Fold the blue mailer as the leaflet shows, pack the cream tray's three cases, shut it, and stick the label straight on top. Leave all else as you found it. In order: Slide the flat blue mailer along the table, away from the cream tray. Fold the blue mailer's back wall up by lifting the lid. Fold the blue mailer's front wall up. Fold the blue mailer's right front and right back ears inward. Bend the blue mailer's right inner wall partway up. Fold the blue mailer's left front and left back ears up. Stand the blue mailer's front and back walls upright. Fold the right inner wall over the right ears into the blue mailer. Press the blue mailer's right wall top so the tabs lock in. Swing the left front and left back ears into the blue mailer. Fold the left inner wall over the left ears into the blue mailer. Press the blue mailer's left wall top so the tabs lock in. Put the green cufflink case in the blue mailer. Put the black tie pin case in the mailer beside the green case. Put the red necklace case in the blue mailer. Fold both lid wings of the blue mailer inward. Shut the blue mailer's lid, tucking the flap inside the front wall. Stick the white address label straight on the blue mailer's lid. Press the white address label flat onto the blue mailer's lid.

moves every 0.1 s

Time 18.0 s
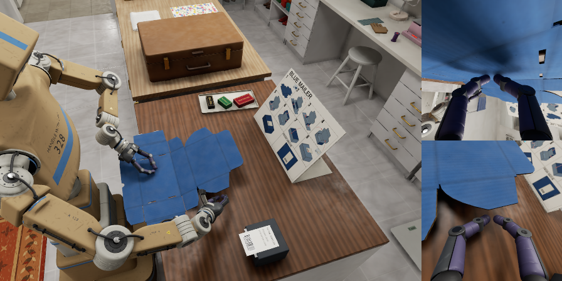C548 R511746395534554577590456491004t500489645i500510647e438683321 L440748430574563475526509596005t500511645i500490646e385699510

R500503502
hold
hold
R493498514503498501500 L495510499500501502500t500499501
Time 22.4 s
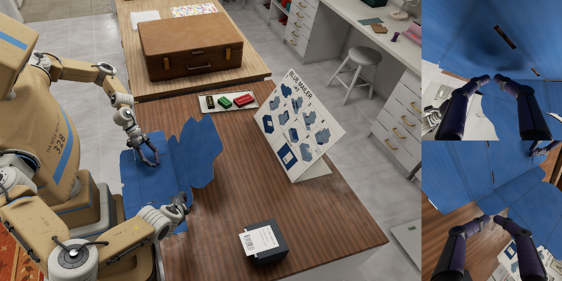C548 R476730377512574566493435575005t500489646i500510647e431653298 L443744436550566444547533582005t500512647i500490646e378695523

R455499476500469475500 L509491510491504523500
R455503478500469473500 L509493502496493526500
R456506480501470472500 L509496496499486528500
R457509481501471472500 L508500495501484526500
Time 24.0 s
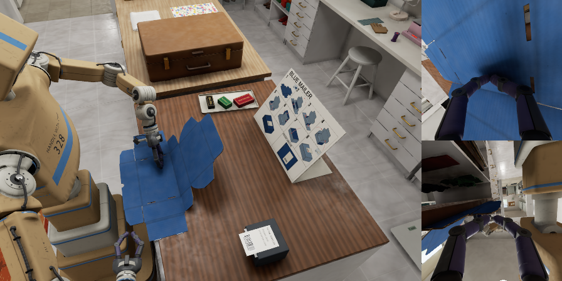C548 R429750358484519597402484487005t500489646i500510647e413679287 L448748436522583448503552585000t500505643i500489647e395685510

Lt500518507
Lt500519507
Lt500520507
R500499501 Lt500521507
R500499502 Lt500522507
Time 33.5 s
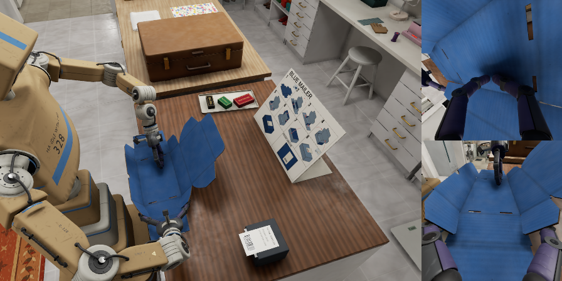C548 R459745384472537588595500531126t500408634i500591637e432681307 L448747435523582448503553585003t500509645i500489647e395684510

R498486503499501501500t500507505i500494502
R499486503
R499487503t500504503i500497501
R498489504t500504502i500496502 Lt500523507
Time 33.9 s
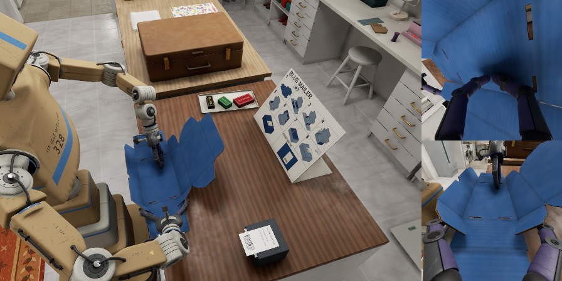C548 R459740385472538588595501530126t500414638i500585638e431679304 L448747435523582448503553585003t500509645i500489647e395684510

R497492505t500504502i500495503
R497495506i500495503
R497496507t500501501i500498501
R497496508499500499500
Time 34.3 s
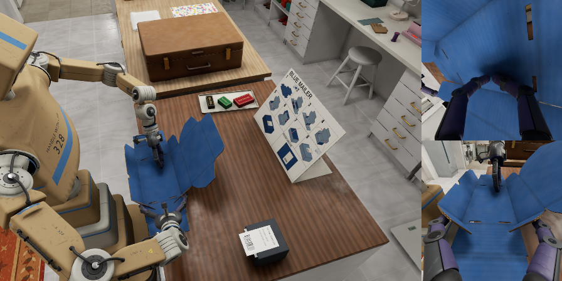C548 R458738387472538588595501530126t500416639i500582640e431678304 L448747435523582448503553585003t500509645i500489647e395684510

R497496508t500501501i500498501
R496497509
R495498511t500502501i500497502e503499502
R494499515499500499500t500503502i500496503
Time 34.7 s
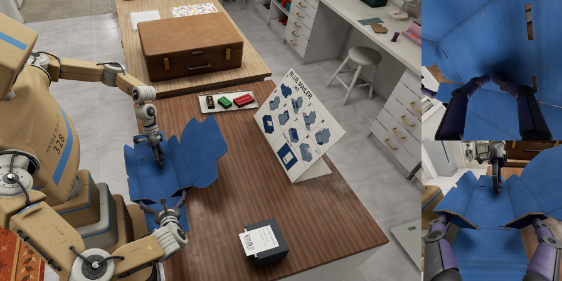C548 R457737390472539588595500530126t500416640i500581641e431678304 L448747435523582448503553585003t500509645i500489647e395684510

R493501519498500499500t500504502i500494503
R491504523497500499500t500506503i500492504
R490506524497500499500t500508504i500490504
R491506522498500499500t500508504i500490504
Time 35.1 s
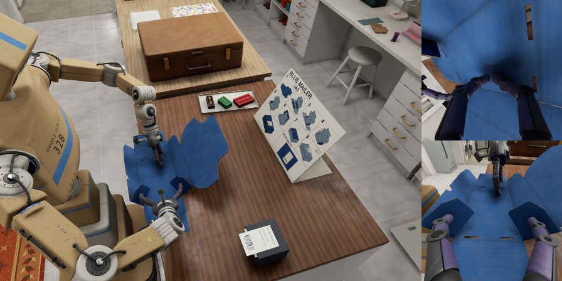C548 R454739398473542587595500530126t500421642i500575644e432679306 L448747435523582448503553585003t500509645i500489647e395685510

R493506518498500500500t500507503i500489504
R493507516498500500500t500502501i500495502
R494507514t500498499i500502500
R494507514498501500500t500494498i500508498
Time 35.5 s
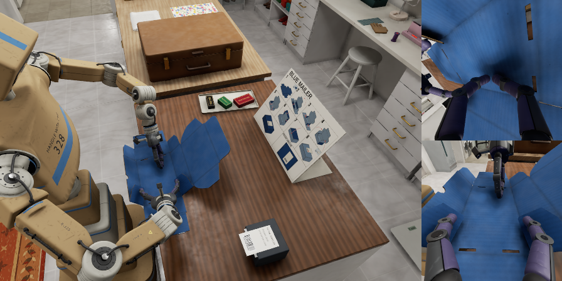C548 R452742405472544586595500531124t500426645i500568647e433682310 L448747435523582448503553585003t500509645i500489647e395685510

R495506513t500494498i500509497
R495503509t500495498i500508497
Rt500496498i500507497
Lt500524507
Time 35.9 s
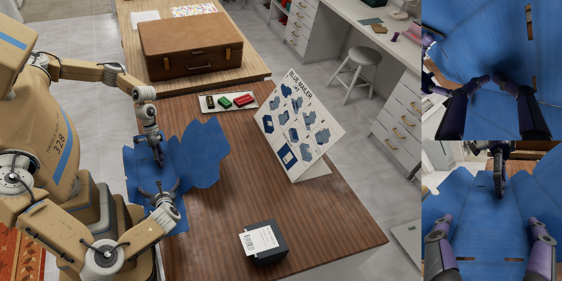C548 R451744408473545585595501530126t500420643i500577644e433684312 L448747435523582448503553585003t500509645i500489647e395685510

R500499498t500508503i500489504
R504497486501500500500t500521506i500476507
R508495472502500500500t500528507i500463507
R510494465503500500500t500526504i500464503
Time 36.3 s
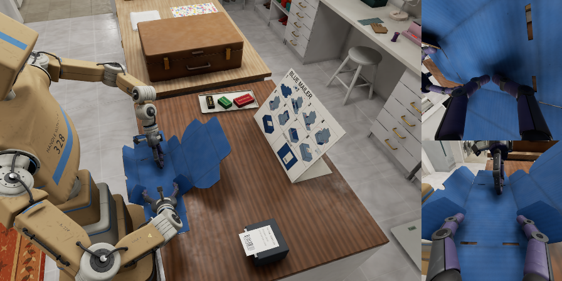C548 R453743400473543586596500529090t500444649i500550651e432682309 L448747435523582448503553585003t500509645i500489647e395685510

R510494465t500518501i500472500
R510492466501499500500t500513499i500481497 Lt500524506
R508490468t500521495i500472488
R507488470499500500500t500490497i500498496
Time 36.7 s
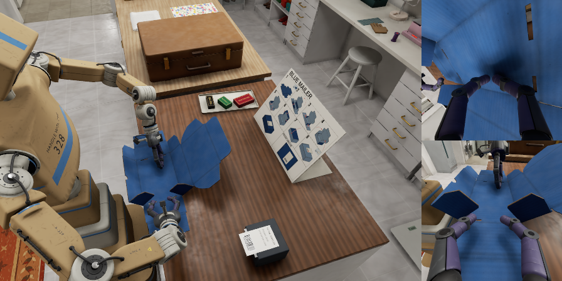C548 R457740387473542587595500530044t500463648i500523647e431678303 L448747435523582448503553585003t500509644i500489647e395685510

R505490478t500489498i500505499
Rt500499499 Lt500524507
hold
Rt500511500
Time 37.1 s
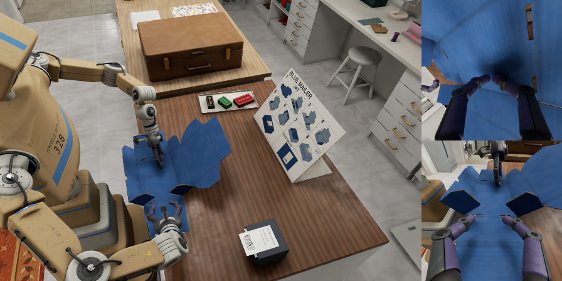C548 R459738381473543586595500530050t500461646i500527646e430675301 L448747435523582448503553585003t500509644i500489647e395685510

Rt500505500i500498500
Rt500509498i500485496 L499499501500500500500
Rt500517495i500474491
Rt500521494i500471488 Lt500521506
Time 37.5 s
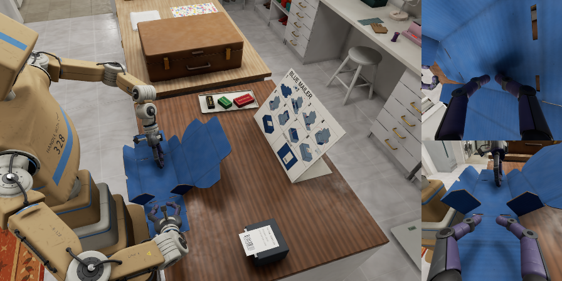C548 R459738381473543586595500530017t500477643i500510641e430676301 L449746435522582447503553584008t500514647i500489647e395684510

Rt500518495i500482492 Lt500518505
Rt500512497i500493498 Lt500517504
Rt500485505i500528510 Lt500516504
Ri500528510 Lt500515504
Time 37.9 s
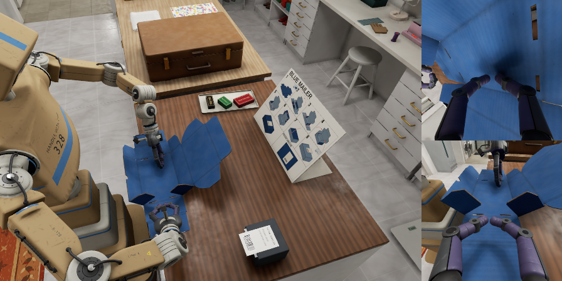C548 R459738381473543586595500530014t500481643i500511642e430675301 L449746435522582447503553584008t500514647i500489647e395684510

R500497497 L497508503t500514504
R501495491499500499500 L496515505502500500500t500513504
R501495491t500499501 L496516505t500513504
L495513503
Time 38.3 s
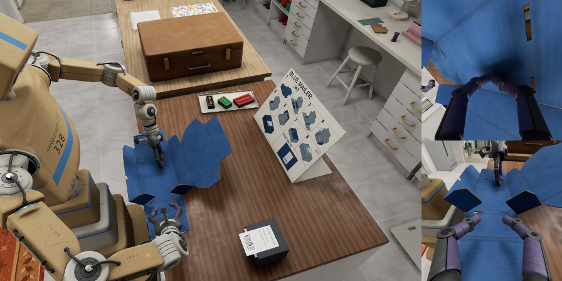C548 R459737379473544586595500530039t500471646i500527646e430674300 L449748436523582448502553585000t500506643i500489647e394685510

R499498499
Lt500521508
Lt500523508
hold
R496498498500500499500 Lt500524508
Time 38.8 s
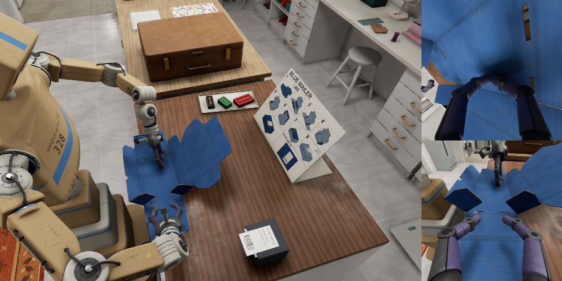C548 R459737378473544586595500530039t500471646i500528646e430674300 L449748436523582448502553585000t500505643i500489647e394685510

R485495485502500496500 Lt500525508
R475494474505500491500 Lt500526509
R470496472507499483500 Lt500527509
R470500477508499475500 Lt500528509
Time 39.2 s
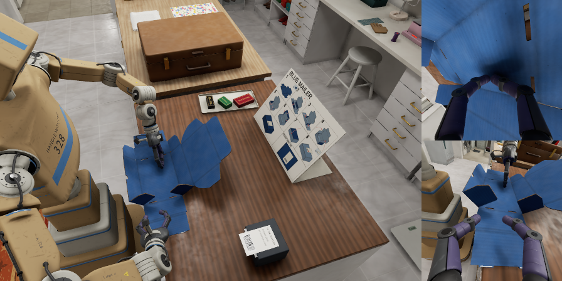C548 R450736368481542589593480530039t500471646i500528646e419671289 L449748436523582448503553585000t500506644i500489647e394685510

R471503481508499469500
R470504483508499466500 Lt500528508
R471505483508499465500 Lt500529508
R473507483508500465500
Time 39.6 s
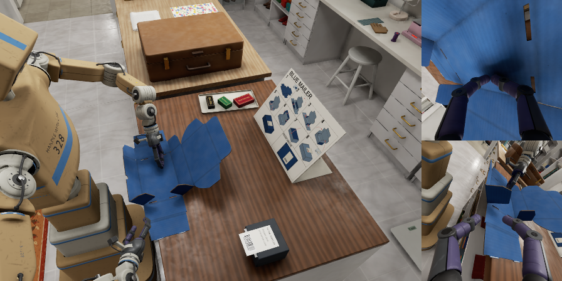C548 R439738362497537593575440527039t500471646i500528646e405666279 L449748436523582448503553585000t500506644i500489647e394685510

R479513486506501466500 Lt500530508
R485520488504503466500
R494529491502505466500 L495511501t500530508
R501536493501507465500 Lt500531508
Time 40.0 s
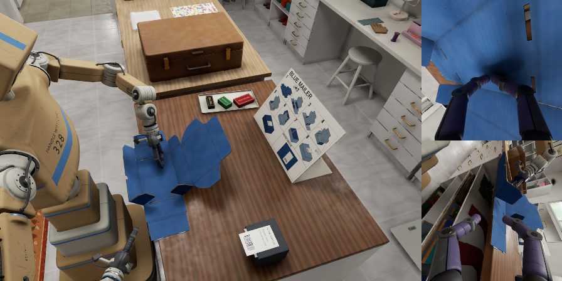C548 R434748356519527594533408520039t500471646i500528646e402671279 L449748436523582448503553585001t500507644i500489647e394685510

R506538496500507467500e501555520
R507538499500507470500e494560525
R511531503500506478500e490553526 Lt500531508
R514525506500505486500 Lt500532508
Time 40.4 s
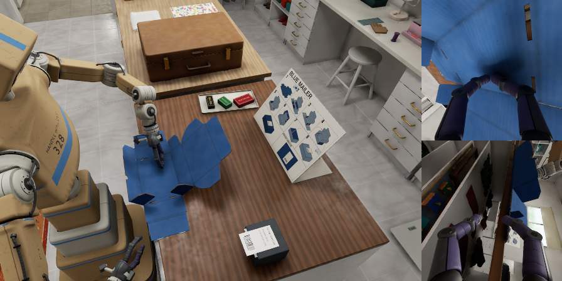C548 R437761355534517592500402518039t500471646i500528646e400693288 L449748436523582448503553585001t500507644i500489647e394685510

R519513510500503493500
R520502511
R518490508499499500500 Lt500532508
R513482506497497501500
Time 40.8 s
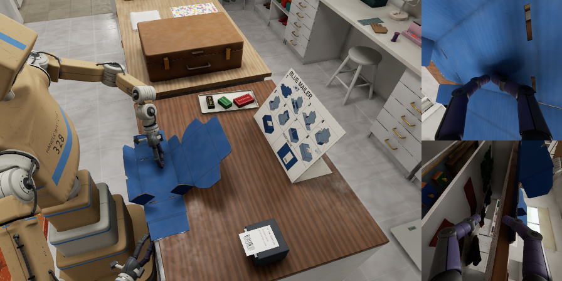C548 R446763359536515592494402519039t500471646i500528646e401698292 L449748436523582448503553585001t500507644i500489647e394685510

R507474504496495501500
R502469503496493500500t500497500i500503500 Lt500533508
R501465505495491501500i500504500
R500465508495489502500t500498500
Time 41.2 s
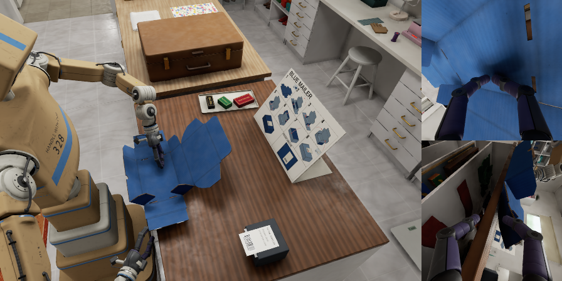C548 R447751360526522594492403525042t500469646i500528646e407683286 L449748436523582448503553585002t500508644i500489647e394685510

R498465513495488502500i500505501
R497466517495488502500t500496500i500509501 Lt500533508
R496470520494487503500
R495473522495487503500t500497500i500508500
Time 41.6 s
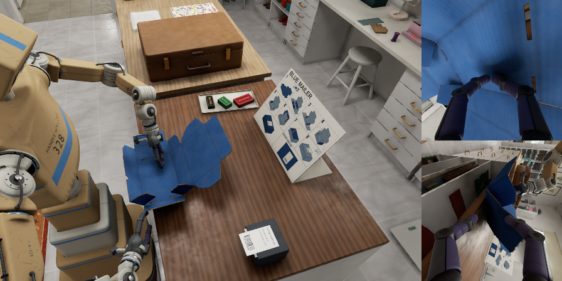C548 R445740366511529595491405530050t500466646i500533647e408670282 L449748436523582448503553585002t500508644i500489647e394685510

R494477523496487503500i500507500 Lt500534508
R494482522496488503500
R494487521497489503500
R495491520498490503500i500503500
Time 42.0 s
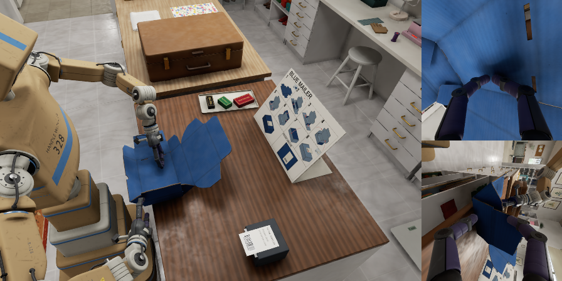C548 R443733375494534594489406533055t500465646i500537647e411667283 L449748436523582448503553585002t500508644i500489647e394685510

R495493519498490503500i500502500
R497496512498493503500t500508500i500495500
R501503491500501500500t500511500i500489500
R503510471501508497500t500506500i500488500 L495510502
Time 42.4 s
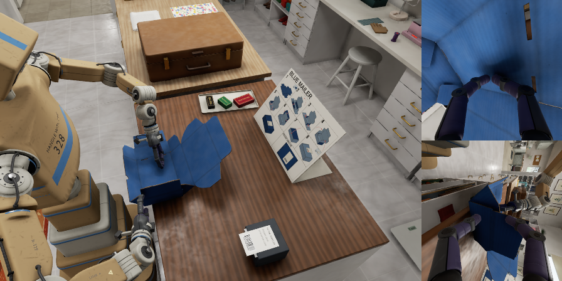C548 R442733376487535593490406534041t500474646i500531647e415668285 L449748436523582448503553585002t500508644i500489647e394685510

R498511461501510496500t500502500i500493500 L495506502
R491507465500506497500t500508498i500492498 L494501503501500501500
R485498479497501498500t500516496i500484495 L493492508499495505500
R484486496492496499500t500518494i500478492 L491486514496488509500
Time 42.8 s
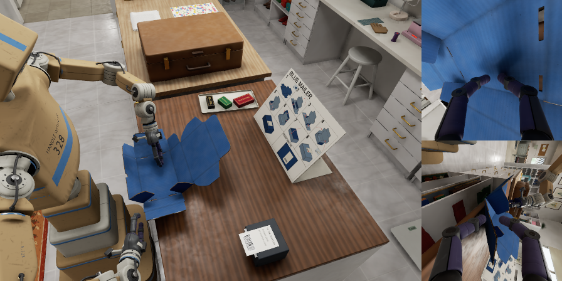C548 R439734364495538593488408537016t500485644i500517644e406664280 L448744437522583448496554584018t500524650i500489647e394684511

R490473517486492498500t500495501i500503501 L489484520493480514500t500521504
R497466533481490498500i500510504 L487485522490474518500t500509501
R508467543477492498500t500488504e534496517 L487486524488471521500t500494500
R518473548475496498500i500505502e555496533 L487486524487469522500t500478496
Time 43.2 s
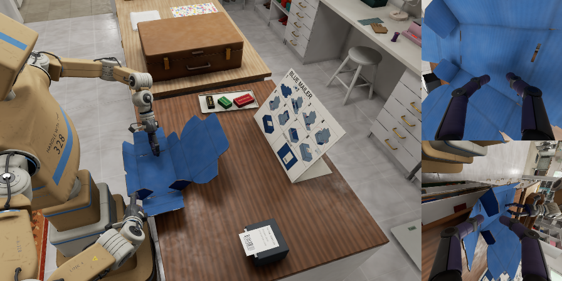C548 R440722378486562577481422559028t500477646i500522646e410660281 L443738446521580444451558565027t500533652i500489647e389685519

R526480552474500498500 L486488525486469523500t500476495
R528488555475503498500 L486491525486471522500
R523495558479505498500 L487496524485475521500t500492497
R515502558482505498500 L488502523483478520500
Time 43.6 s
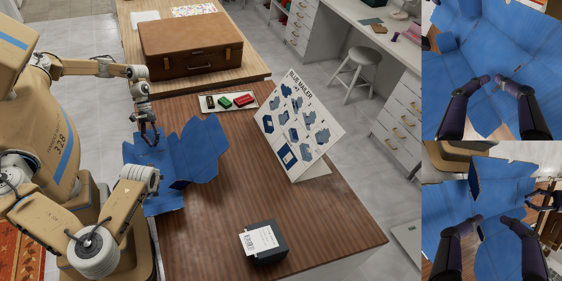C548 R450719397490583555482444581030t500476646i500523646e438656308 L438736455520575437418548530007t500513647i500489647e379688527

R508508558486505499500 L488507523480481519500
R503514557489505499500 L488511523479482519500
R501522548492504500500 L489512522478483518500
R500529536494503500500 L490512521478483517500
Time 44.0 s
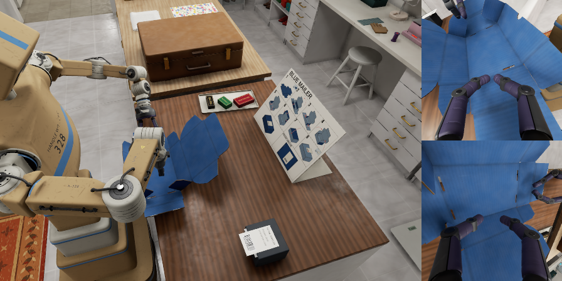C548 R453727422494592540487460591030t500476646i500523646e448655339 L433740466521557420403522490005t500511646i500489647e367694532

R499536520497502500500e501515532 L489513521479484517500
R499540508 L490512519481485516500
R499537501 L493507510488491510500
R499530498 L497501502
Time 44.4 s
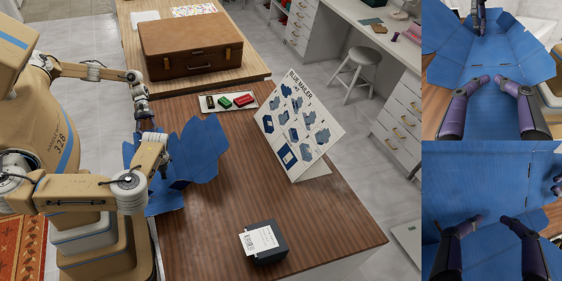C548 R453742426494592538488462592030t500476646i500523646e448662348 L430744472526542413404500471005t500511646i500489647e359698533

R499523498
R499515498500501499500
R498509499
R498508499500500500500
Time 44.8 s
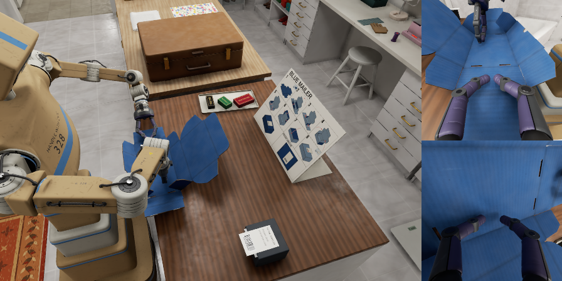C548 R454747426496593537488462592025t500481644i500523646e448666349 L430744472526542413404500471005t500511646i500489647e359698533

Rt500494502
R498506501t500492503 L500499499
Rt500491504
Rt500490504
Rt500489504 Lt500501500i500499500
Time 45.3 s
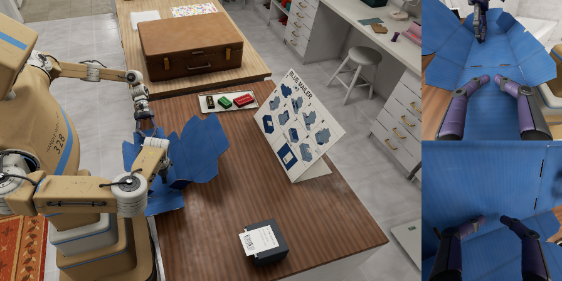C548 R454747426496593537488463592025t500481644i500523646e448666349 L430744472526542413404500471005t500511646i500489647e359698533

Rt500488505 Lt500516504i500484504
Rt500487505 Lt500546504i500452503
Rt500486505 Lt500571491i500435496
Rt500486505 Lt500569479i500428481
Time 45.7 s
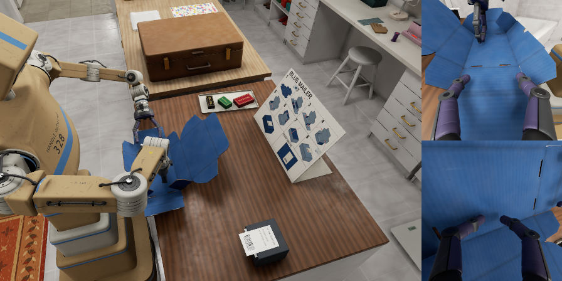C548 R454746426496593537488463592026t500480645i500523646e448666349 L430744472526542413404500471113t500569646i500439649e359698533

Rt500485505 Lt500544479i500448477
Rt500485505 Lt500522485i500470482
Rt500484504 Lt500506495
Rt500484504 Lt500507494
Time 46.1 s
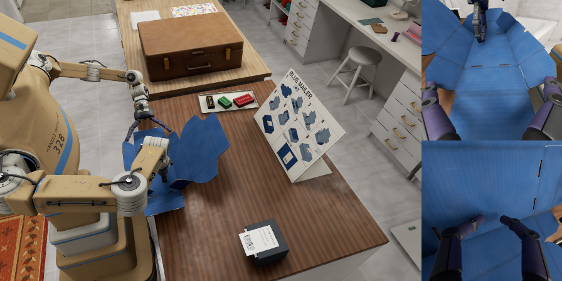C548 R454746426496593537488463592027t500479645i500523646e448665349 L430744472526542413404500471126t500597632i500399630e359698533

Rt500483504 Lt500504496
Lt500502497
Rt500483504 L500503500500500499500
Rt500482504 L501514502498500498500
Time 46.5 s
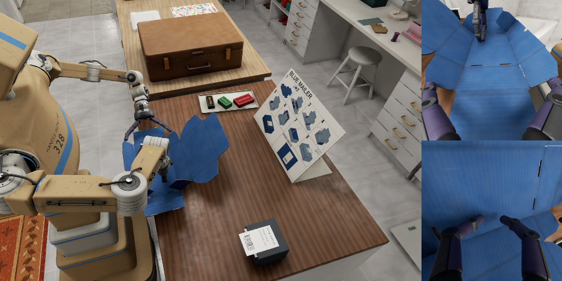C548 R454746426496593537488463592028t500479645i500523646e448665350 L430744472526542413404501471126t500602626i500398629e359699533

L502520502497501498500
L503517496497501498500
L504507488
L505494484
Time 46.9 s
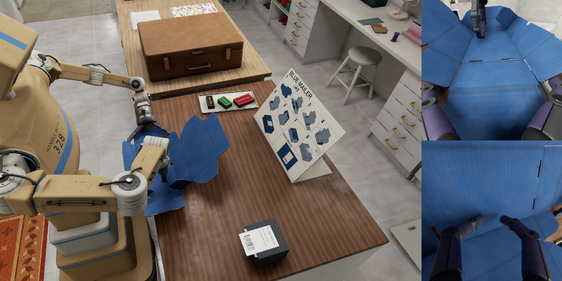C548 R454746426496593537488463592028t500478645i500523646e448665350 L432751471526538411404502472126t500601626i500398629e363700529

L504484483501499501500
L503478485501499502500
L503477486500499502500t500496503i500507505
L504480486t500489508i500517512
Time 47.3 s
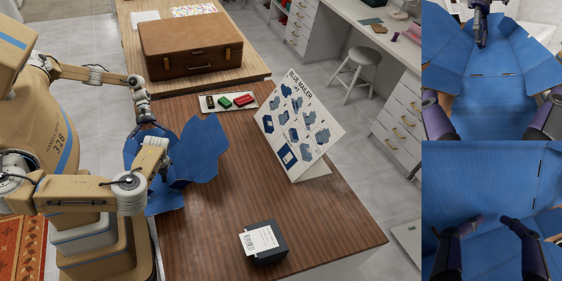C548 R454746426496593537488463592028t500478645i500523646e448665350 L434743464527539412404500471126t500600628i500401631e362701529

L504486485500500501500t500482512i500529517
L504491484t500484509i500527514
L504494483t500479511i500533511
L504495483t500491505i500513503e506500495
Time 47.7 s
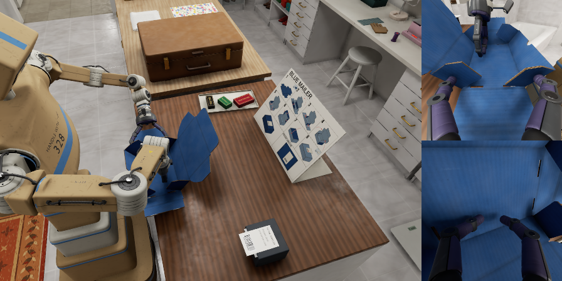C548 R454746427496593537488463592028t500478645i500523646e448665350 L436739458526539412404499471126t500580640i500430646e364702528

L502499488500500499500t500498503i500503500
L498508501t500509496i500485495
L495518510499500499500t500518489i500472488
L497524509499501498500t500519486i500470484
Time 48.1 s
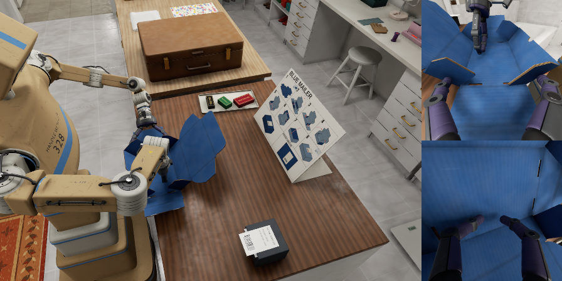C548 R454746426496593537488463592028t500478645i500523646e447665350 L435744460527538411404500471126t500592634i500413639e364702527

L500525502t500514489i500477485
L501520498t500506495i500489492
L501514497501500499500i500497497
hold
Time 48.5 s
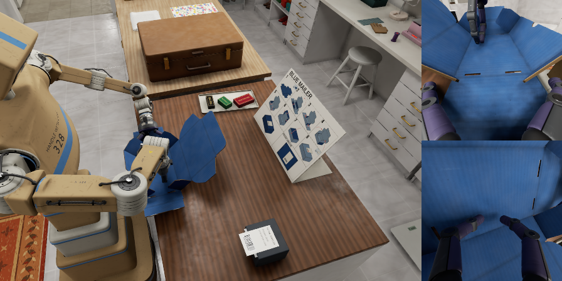C548 R454746426496593537488463592028t500478645i500523646e447665350 L436752459526537411404502472126t500601626i500398628e366703524

Rt500483504
L499499499
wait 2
Li500498499
L500499499i500498498
Li500498499
L500499499
Li500500499
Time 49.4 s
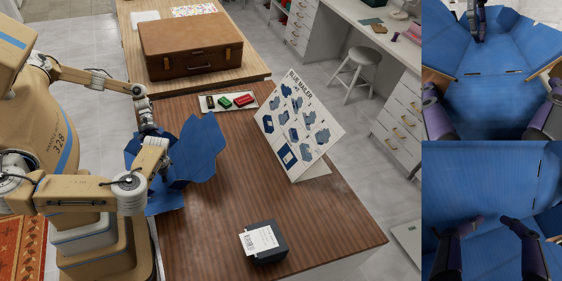C548 R454746426496593537488463592028t500478645i500523646e447665350 L436752459527538411404502472126t500601626i500397628e366704524

Li500501501
hold
R498504500
R497498503 Li500501500
R496496507t500485503
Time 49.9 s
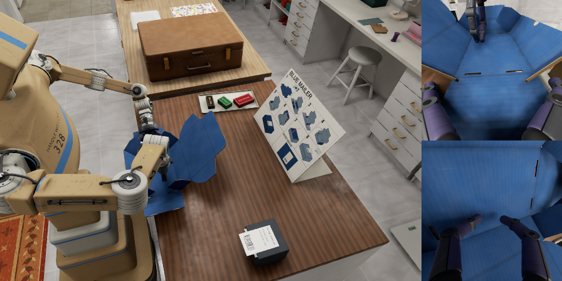C548 R453745427496593537488463592033t500474647i500523646e448665350 L436752459527538411404502472126t500601626i500397629e366704524

R494497509
R493501509t500494501
R493506508501501501500t500499500
R494511506t500503500 L500499496i500498498
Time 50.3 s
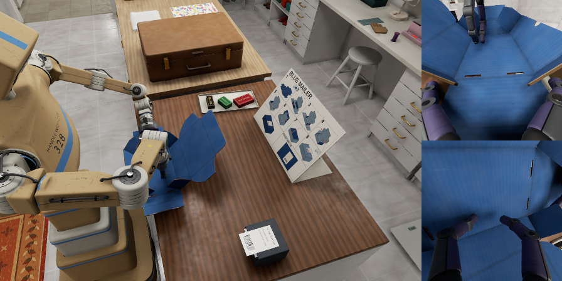C548 R452744431496593537488463592041t500465648i500523646e447664354 L436752459527538411404502472126t500601626i500400630e366704524

R496515504t500504500 L502499491
R497514502t500504500 L504499486i500497498
Rt500499502 L504499482t500496503i500503502
L502493484500499501500t500488510i500513508
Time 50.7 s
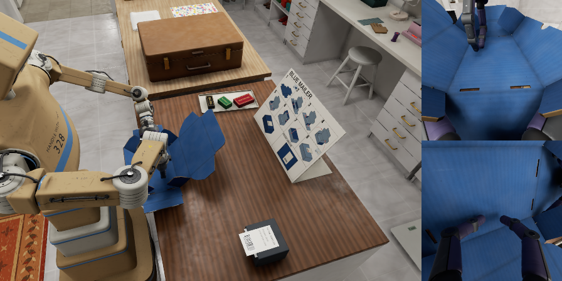C548 R452747432496593536489463592026t500481644i500523646e447666355 L438753454527538412404502471126t500600627i500398629e367705522

Rt500492504 L499486490500498501500t500491508i500500501
Rt500491504 L498482491499498501500t500497502i500505504
Rt500490504 L500481493499498501500t500494503i500515510
Rt500488504 L501484494t500498500i500514509
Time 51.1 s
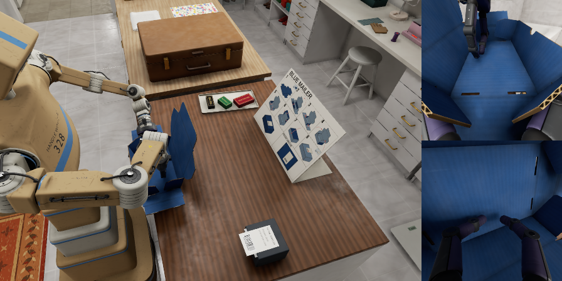C548 R452747432496593537489463592024t500482644i500523646e447666355 L437747453530538412405500468126t500596631i500404633e364706523

Rt500487505 L501486495500499499500t500501499i500503502
Rt500486504 L500490496t500501500i500498499
R498507499 L500493498i500496498
R499507499500499505500t500485504 L500496499t500494504i500502501
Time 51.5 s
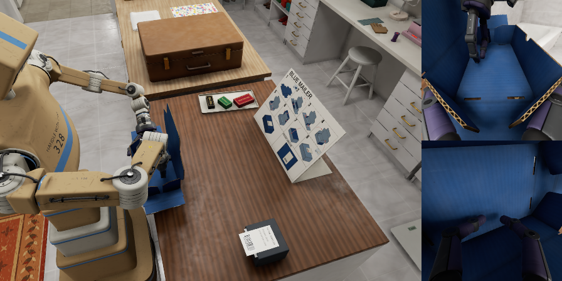C548 R452747432495593537489462592025t500482644i500523646e447666355 L437745452530537412405501467126t500598629i500402632e363706523

R500507499500497512500t500484505 L500497500
R501508499500497516500t500483505 L500498500t500495503
R501508499500497517500 L500499500i500503502
R500508499500497515500t500482505 L500499500t500498502
